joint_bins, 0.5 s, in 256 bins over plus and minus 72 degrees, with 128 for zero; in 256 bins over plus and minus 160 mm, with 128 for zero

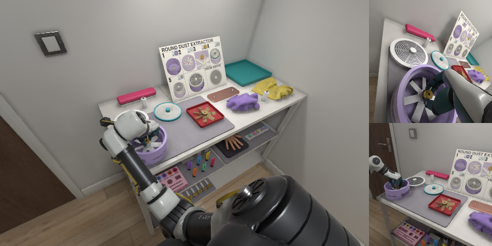R joints 23 0 100 -31 -96 47, 498 -314 865, 0 0 -100, 55 -84 0, 17, tips 15 31 124, 24 63 125, 6 63 125, -10 42 56, -22 41 51. Torso joints 321. Base. Head -47 42. Camera 76 -65 1425, 47 -54 -69, -73 -68 4

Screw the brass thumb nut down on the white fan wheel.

116 160 149 203 143 67 69 127 118 130 129 135 129 128 135 130 128 127 129 128 128 128 128 128 128 128 128 128
